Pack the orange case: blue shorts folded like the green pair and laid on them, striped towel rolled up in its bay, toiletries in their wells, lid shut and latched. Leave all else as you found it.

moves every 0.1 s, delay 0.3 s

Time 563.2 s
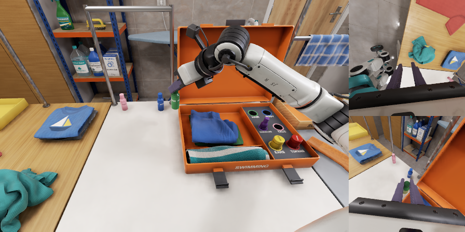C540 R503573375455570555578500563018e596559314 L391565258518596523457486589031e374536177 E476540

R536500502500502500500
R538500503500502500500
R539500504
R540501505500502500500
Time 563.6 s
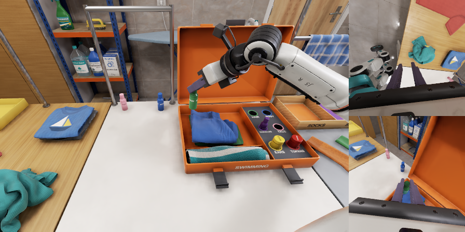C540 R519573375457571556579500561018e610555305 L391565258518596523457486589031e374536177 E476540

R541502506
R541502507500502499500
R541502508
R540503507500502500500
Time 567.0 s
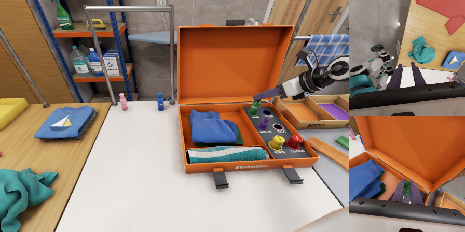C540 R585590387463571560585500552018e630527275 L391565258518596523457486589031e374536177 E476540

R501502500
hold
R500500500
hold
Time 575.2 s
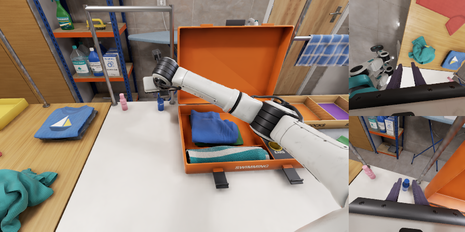C540 R486595402486571569598500520035e561564322 L391565258518596523457486589031e374536177 E476540

R500502502
hold
hold
R500500500500500500496
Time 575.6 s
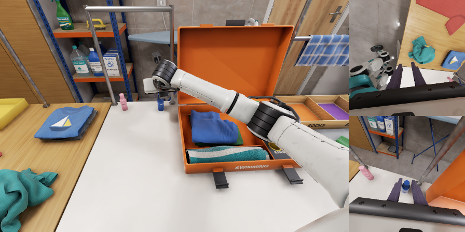C540 R485598405486571569598500520032e559564322 L391565258518596523457486589031e374536177 E476540

hold
R500500500500500500496
hold
R500500500500500500496
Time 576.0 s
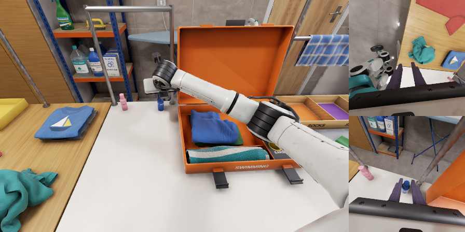C540 R485598405486571569598500520028e559565322 L391565258518596523457486589031e374536177 E476540

hold
R500500500500500500496
hold
hold
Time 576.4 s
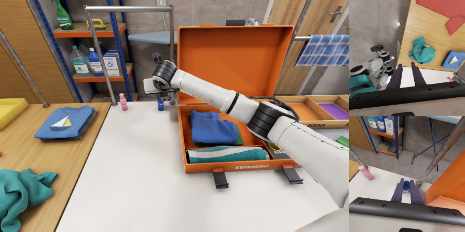C540 R485598405486571569598500520020e559565322 L391565258518596523457486589031e374536177 E476540

hold
R500500500500500500496
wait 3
R500496499
R500491498
R501487496
R502486493
R503484488
R505482482
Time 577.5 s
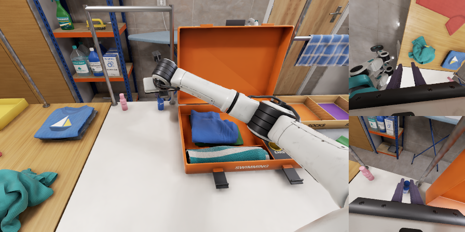C540 R485596404486571569598500520019e559564322 L391565258518596523457486589031e374536177 E476540

R508479476
R511478472
R513479473
R515481476
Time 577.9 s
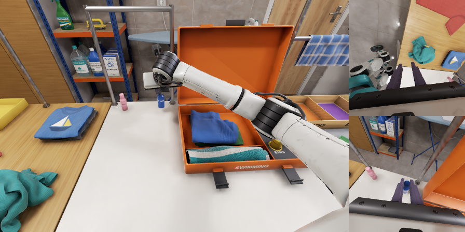C540 R487589399485571569598500521019e562562323 L391565258518596523457486589031e374536177 E476540

R519483480
R523485484
R529486487
R534488489
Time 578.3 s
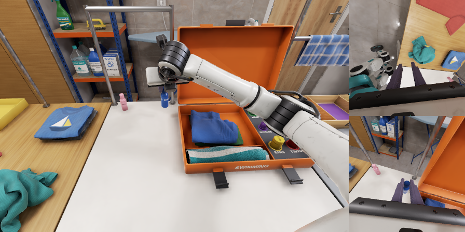C540 R491581388485570570598500521019e569561323 L391565258518596523457486589031e374537177 E476540

R536491492
R536493495
R535496497
R534497499
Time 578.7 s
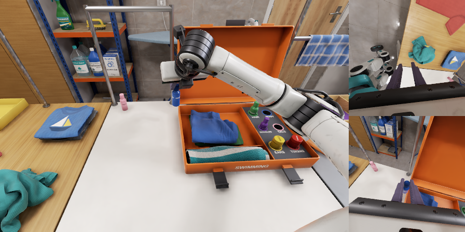C540 R505574381485570569598500521019e581559320 L391565258518596523457486589031e374536177 E476540

R534498500
R535497500
R535498500
R535498500
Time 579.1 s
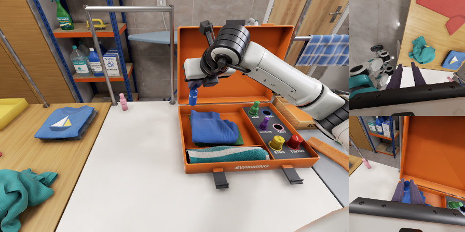C540 R520571379485571569598500521019e595557315 L391565258518596523457486589031e374536177 E476540

R535498501
R536498501
R536499501
R536499500
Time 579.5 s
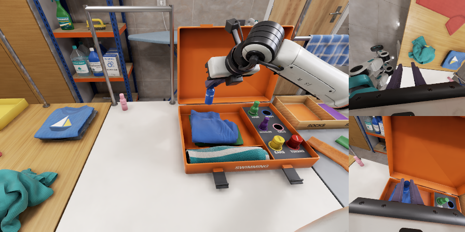C540 R536570379485571569598500521019e609553306 L391565258518596523457486589031e374536177 E476540

R536499501
R537500501
R538500502
R540500503
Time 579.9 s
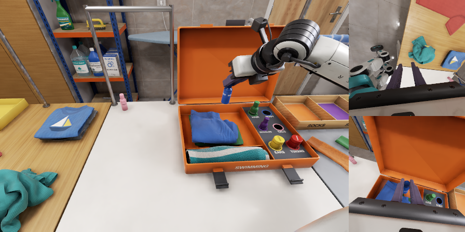C540 R552570379485571569598500521019e622544293 L391565258518596523457486589031e374536177 E476540

R543500505
R544500506e507481475
R542500507
R539500507
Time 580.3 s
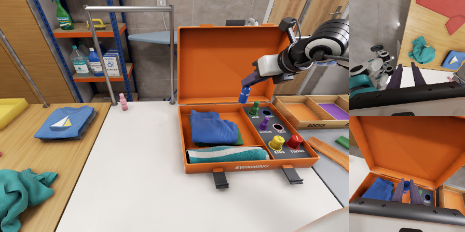C540 R567570380486571569598500520019e630532279 L391565258518596523457486589031e374536177 E476540

R533500506
R527500506
R520503505
R515505505
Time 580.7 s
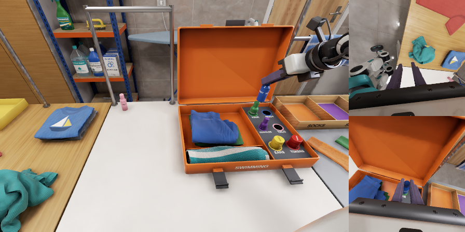C540 R588570383485571569598500521019e632525270 L391565258518596523457486589031e374536177 E476540

R513508504
R510511503
R507513502
R505513502
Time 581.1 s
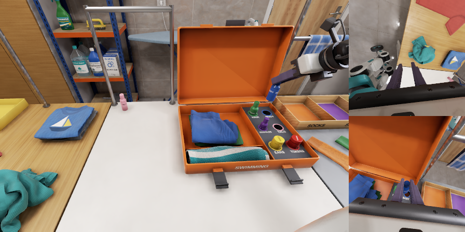C540 R598571386485571569598500520019e632524268 L391565258518596523457486589031e374536177 E476540

R503514501
R500515500
R499516500
R500515500
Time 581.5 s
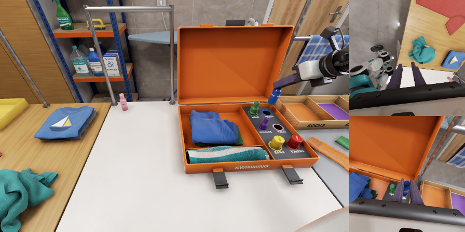C540 R601577387486571569598500520019e632524268 L391565258518596523457486589031e374536177 E476540

R500513500
R500510500
R500508500
R500507500
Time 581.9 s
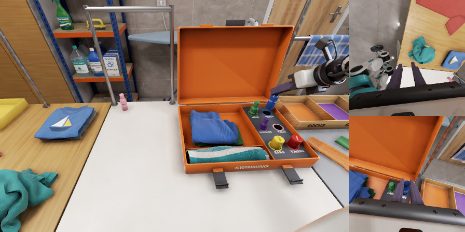C540 R601583387486571569598500520019e632524269 L391565258518596523457486589031e374536177 E476540

R500506500
R500504500
hold
hold
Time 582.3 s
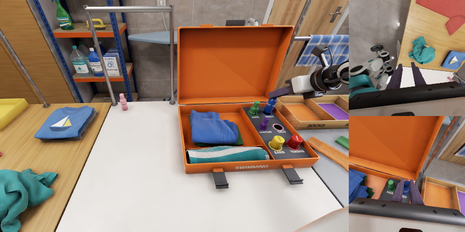C540 R601587387486571569598500520019e632525270 L391565258518596523457486589031e374536177 E476540

hold
R500501500
R500503500
R500504500
R500504500
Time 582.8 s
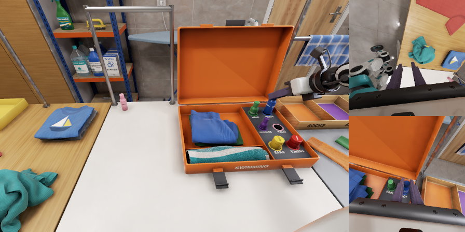C540 R601589387486571569598500520019e632525270 L391565258518596523457486589031e374536177 E476540

R500503499
R500503499
R500503500
R500503500
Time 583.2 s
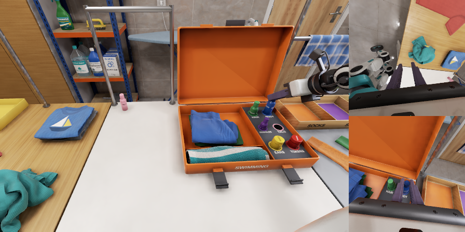C540 R601590387486571569598500520019e632525270 L391565258518596523457486589031e374536177 E476540

hold
R500500500
hold
hold
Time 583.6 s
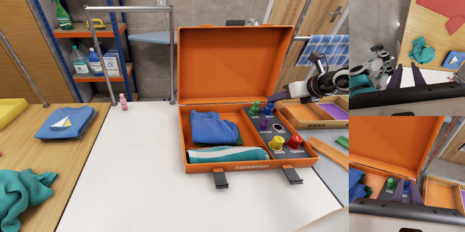C540 R601592387486571569598500520019e632525271 L391565258518596523457486589031e374536177 E476540

R500502500
R500504500
R500505500
R500506500
R500506500
R500505500
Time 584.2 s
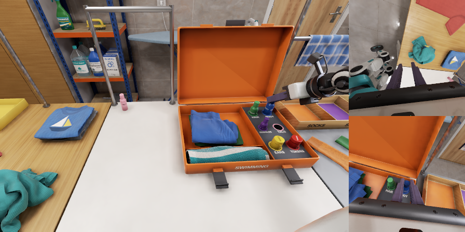C540 R601593387486571569598500520019e632525271 L391565258518596523457486589031e374536177 E476540

R500505500
R500505500
R500503500
hold
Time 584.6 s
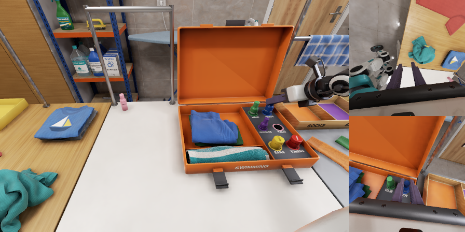C540 R601595387486571569598500520019e631526271 L391565258518596523457486589031e374536177 E476540

hold
hold
hold
R500500500500500500510
hold
R500500500500500500513
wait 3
